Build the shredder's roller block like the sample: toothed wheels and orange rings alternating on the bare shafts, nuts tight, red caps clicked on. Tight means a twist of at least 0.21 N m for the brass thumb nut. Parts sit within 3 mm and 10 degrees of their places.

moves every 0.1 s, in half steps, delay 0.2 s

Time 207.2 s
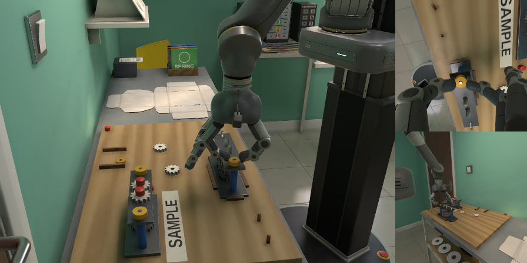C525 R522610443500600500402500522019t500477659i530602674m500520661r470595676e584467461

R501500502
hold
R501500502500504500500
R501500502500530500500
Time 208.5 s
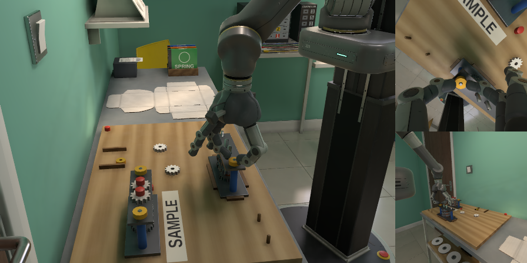C525 R522610442500600500426500567019t500478659i530602674m500520661r470595676e590470457

Rt500496500m500504500
Rt500495500i500504498m500505500r500505498
R499496498i500513492r500515492
R500482500t500498499i500512492m500502499r500517491
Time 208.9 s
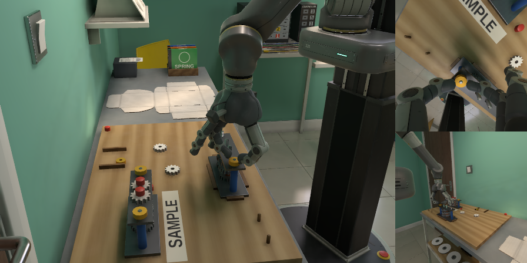C525 R522610443500600500426500568022t500476658i530602674m500521661r470595676e590470457

R497466502500496500500i500509494r500519488
R483456507500476500500i500505496r500516489
R469454515500456500500t500501500i500512490r500512491
R458464519502444499500
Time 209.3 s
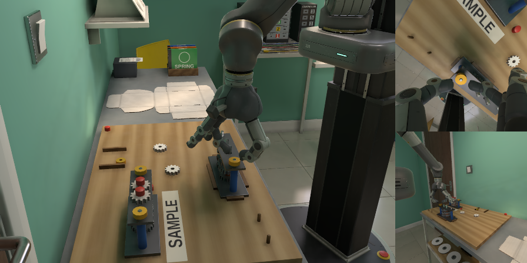C525 R522606443500600500426500567029t500473658i530612667m500525660r470612667e591468459

R454476521502438499500e459486525
R456486520499438498500r500501499e455490525
R456490520499438498500
R455496522500436500500i500501499
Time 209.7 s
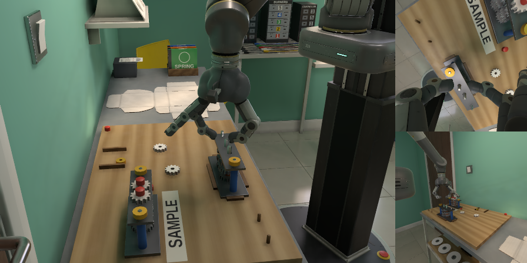C525 R514598447500600500405500532028t500473657i530623658m500525660r470624658e584462465

R454498521500436500500
R456500520500438500500
R456500520500438500500
R454502521498436501500
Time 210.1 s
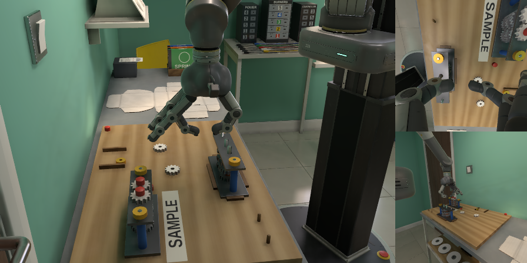C525 R504597451501600500401501483028t500474658i530624657m500525660r470624657e573461471

R455506522498436501500
R454506521500438500500
R456508520501438502500
R456510520501436502500e462512521
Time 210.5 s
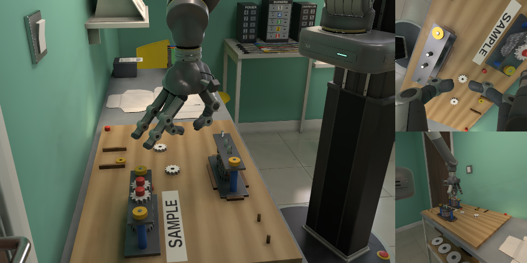C525 R494598456500600500421500438028t500474658i530625657m500525660r470625657e563462478

R456510520500436500500e461514524
R456512520500438500500e458516528
R455512522498438501500e459516529
R457514521498436501500
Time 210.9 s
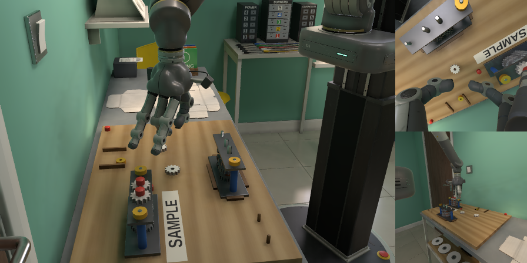C525 R484600460500600501460501408028t500474658i530625657m500525660r470625657e554464483

R456514520500436500500
R454518521500438500500
R454520521500438500500
R454520521498436501500
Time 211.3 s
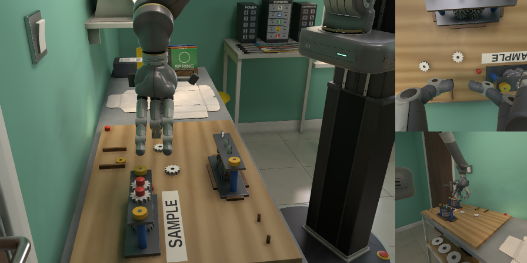C525 R474603465500600500508500400028t500474658i530625657m500525660r470625657e544469490

R456522520498436501500
R457524521500438500500
R456526520500438500500
R456532520498436501500
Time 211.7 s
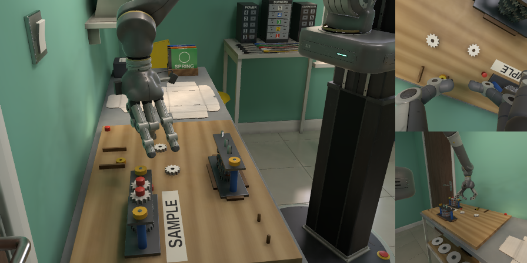C525 R464607469500600500554500416028t500474658i530625657m500525660r470625657e535475497

R456536520499436503500
R456542520499438503500
R460546518500442500500
R468544516500456500500
